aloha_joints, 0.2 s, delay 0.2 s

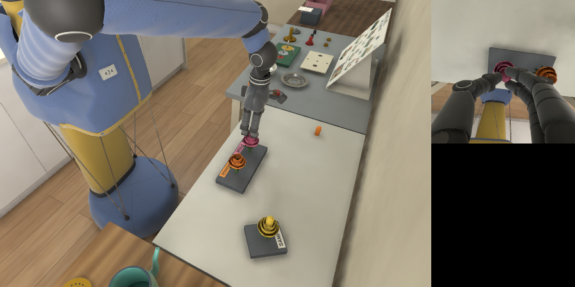R joints 128 19 -119 103 -67 32 -102, 735 -29 127, -1 0 -100, 6 -100 0, 4, tips 0 -13 176, 15 13 178, -15 14 178. Torso joints 529. Base. Camera 939 -704 749, -32 63 -70, 89 46 0
[2.242, 0.332, -2.078, 1.803, -1.174, 0.553, -1.781, 0.03, 0.000, -0.013, 0.176, 0.015, 0.013, 0.178, -0.015, 0.014, 0.178, 0.529, 0.000, 0.000, 0.000]

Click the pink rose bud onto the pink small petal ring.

[2.233, 0.333, -2.081, 1.805, -1.170, 0.544, -1.779, 0.00, 0.000, -0.002, 0.172, 0.015, 0.007, 0.176, -0.015, 0.004, 0.174, 0.529, 0.000, 0.000, 0.000]
